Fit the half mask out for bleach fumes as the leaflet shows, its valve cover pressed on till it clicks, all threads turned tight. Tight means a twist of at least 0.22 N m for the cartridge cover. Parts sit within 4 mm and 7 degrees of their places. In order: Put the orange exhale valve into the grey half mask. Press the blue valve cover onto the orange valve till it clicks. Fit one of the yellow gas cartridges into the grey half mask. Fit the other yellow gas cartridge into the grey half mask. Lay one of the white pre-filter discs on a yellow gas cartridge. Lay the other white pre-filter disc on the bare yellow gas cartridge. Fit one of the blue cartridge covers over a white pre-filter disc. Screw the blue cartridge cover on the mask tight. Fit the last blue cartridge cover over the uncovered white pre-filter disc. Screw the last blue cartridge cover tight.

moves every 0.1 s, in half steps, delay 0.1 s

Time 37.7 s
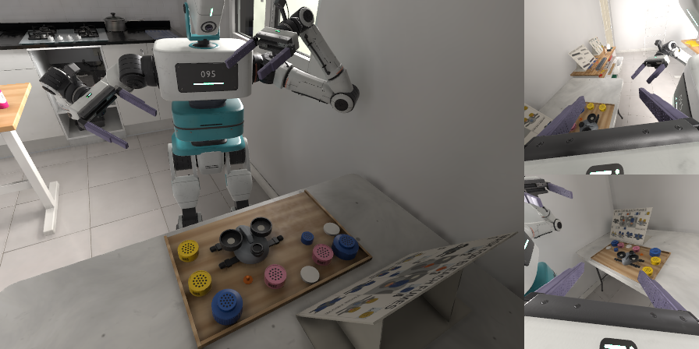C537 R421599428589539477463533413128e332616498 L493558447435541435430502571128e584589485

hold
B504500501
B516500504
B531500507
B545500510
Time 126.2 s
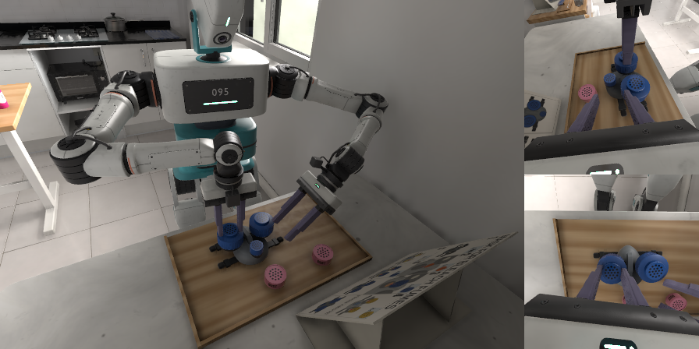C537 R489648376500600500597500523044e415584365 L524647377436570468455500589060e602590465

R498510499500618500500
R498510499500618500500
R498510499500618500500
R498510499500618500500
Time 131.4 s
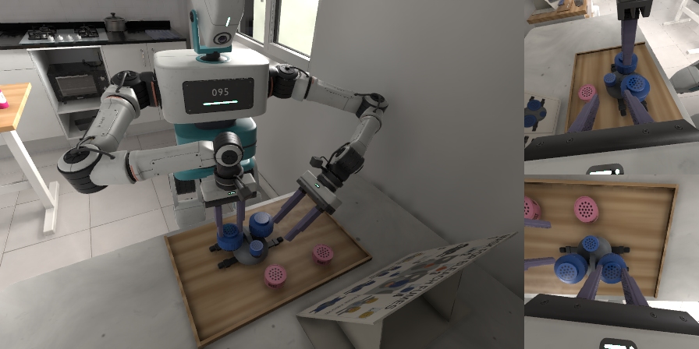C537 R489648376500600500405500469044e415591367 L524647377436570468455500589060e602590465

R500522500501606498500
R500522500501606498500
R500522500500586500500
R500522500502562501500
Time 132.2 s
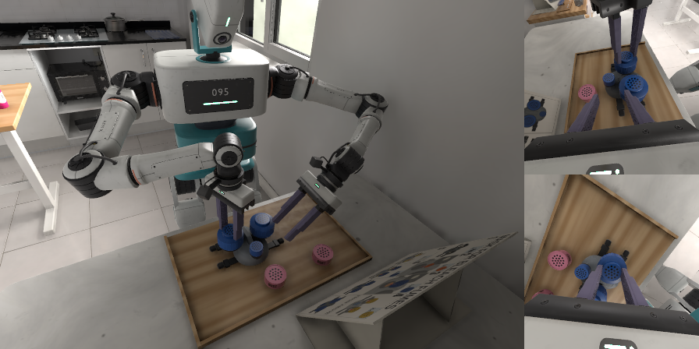C537 R490649376500600500424500565044e416595367 L524647377436570468455500589060e602590465

hold
R497510501
R497502501
R497500501
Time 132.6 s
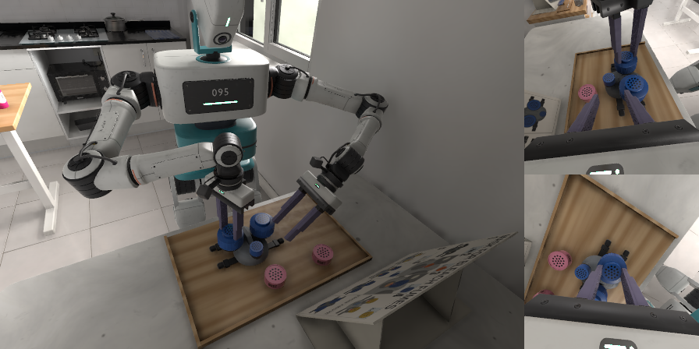C537 R490649376501600499425501566044e416595367 L525647377436570468455500589060e602590465

hold
hold
hold
R499500502502500501521
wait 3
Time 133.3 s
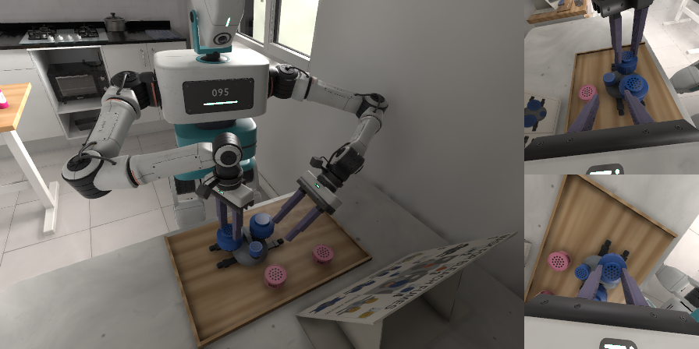C537 R489649376501600500426501567044e416595367 L525647377436570468455500589060e602590465

hold
hold
R500498500
R500486500e500480496
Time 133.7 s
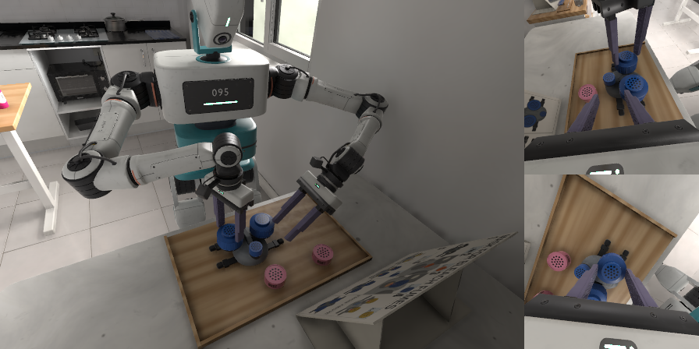C537 R489649376500600500426500567065e416595367 L525647377436570468455500589060e602590465

R500470500498500499500e496460491
R496450503494500495500e488460492
R489436508489500487500e471468494
R481442515483500480500
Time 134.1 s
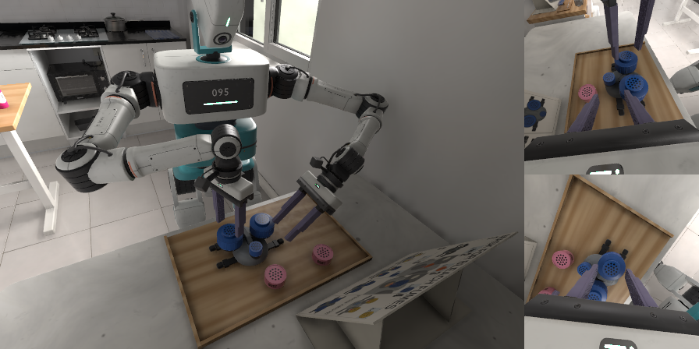C537 R489642376502600498425503567065e415589366 L525647377436570468455500589060e602590465

R476456519479500476500
R478466520477500475500
R482470518481500476500
R486478513486500484500
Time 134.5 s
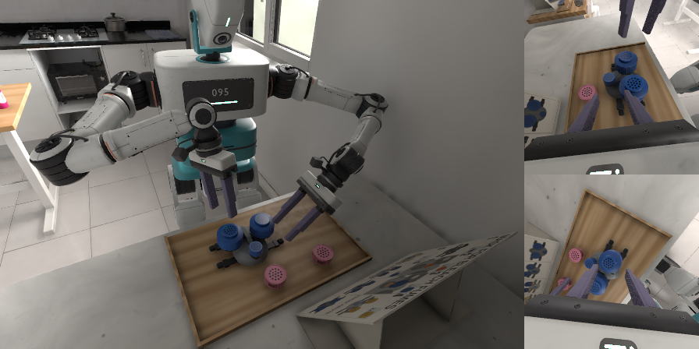C537 R484631380520596482428526564065e403586366 L524647377436570468455500589060e602590465

R491488509492500489500
R496494503
R498498499500500500500
R500500500
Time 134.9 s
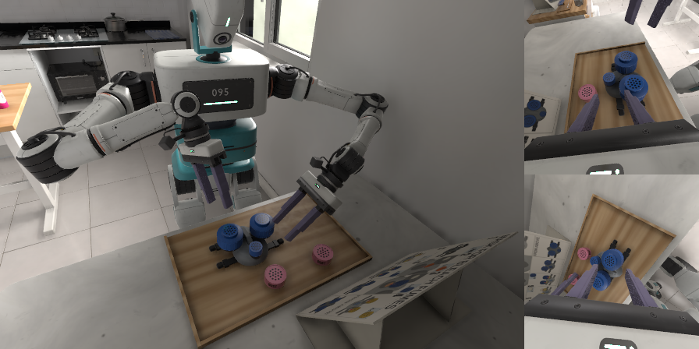C537 R482628382529593475431538562065e398585367 L524647377436570468455500589060e602590465

hold
hold
hold
L504492500
L509480500
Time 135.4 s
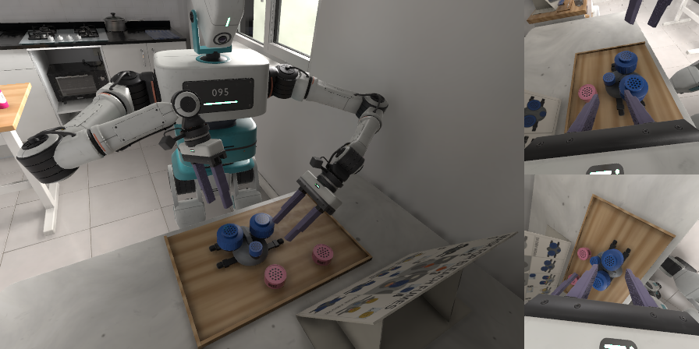C537 R482628382528593475431537562065e398585367 L524647377436570468455500589060e602590465

L517462502
L526448502
L529442504
L529442504
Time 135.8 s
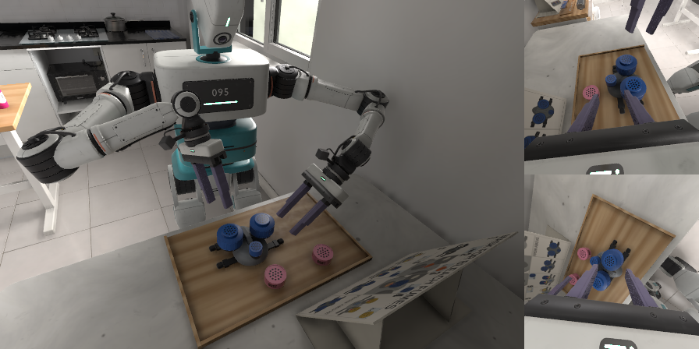C537 R482628382528593475431537562065e398585367 L528639378436570468455500589060e603587468

L521458502
L513474500
hold
hold
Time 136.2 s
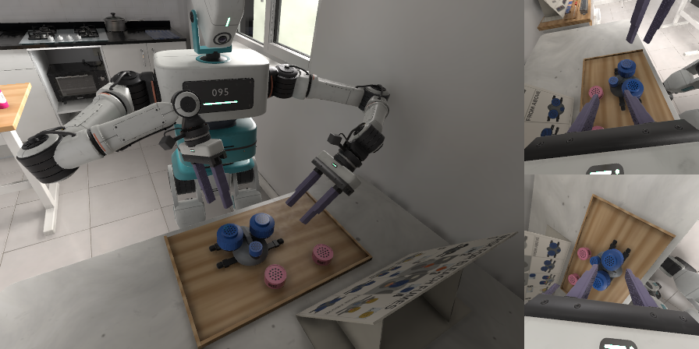C537 R482628382528593475431537562065e398585367 L533630378436570468455500589060e603584470

L500500500
hold
hold
hold
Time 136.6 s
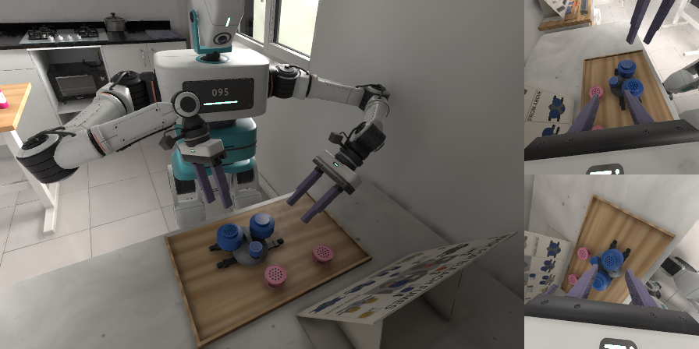C537 R482628382528593475431537562065e398585367 L533629378436570468455500589060e603584470

hold
hold
hold
hold
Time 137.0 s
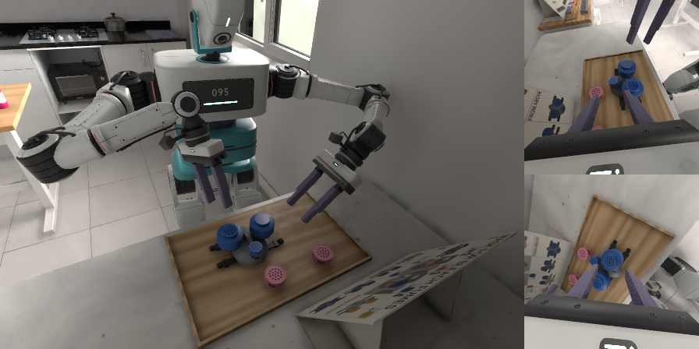C537 R482628382528593475431537562065e398585367 L533629378436570468455500589060e603584470

done
